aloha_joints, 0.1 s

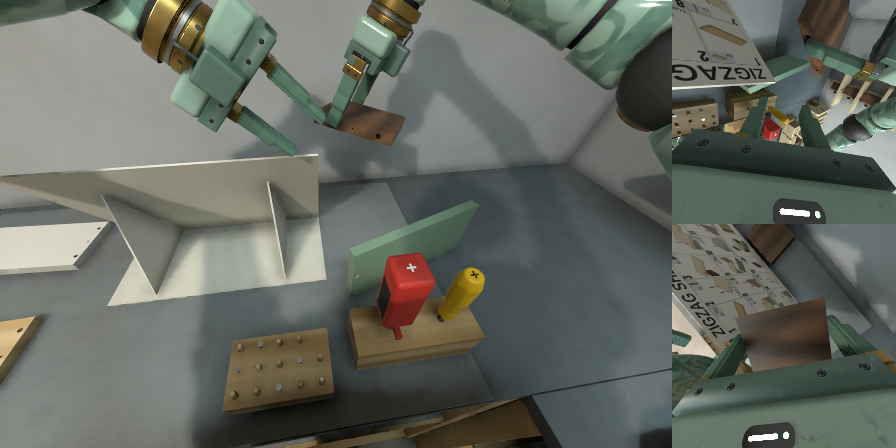R joints 125 25 -88 66 149 -104 19, 624 -98 295, 10 40 -91, 86 -50 -12, 110. L joints 129 32 -90 97 150 -69 82, 497 -15 320, 0 -71 -71, -1 -71 71, 44. Torso joints 211. Base. Head -9 45. Camera 205 -13 446, 70 -11 -71, -16 -99 0
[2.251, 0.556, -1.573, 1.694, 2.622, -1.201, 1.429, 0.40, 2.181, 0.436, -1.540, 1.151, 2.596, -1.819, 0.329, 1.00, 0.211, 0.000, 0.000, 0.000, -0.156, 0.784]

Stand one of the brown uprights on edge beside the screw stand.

[2.249, 0.565, -1.573, 1.710, 2.605, -1.180, 1.433, 0.40, 2.192, 0.542, -1.557, 1.331, 2.558, -1.656, 0.563, 0.91, 0.211, 0.000, 0.000, 0.000, -0.156, 0.785]
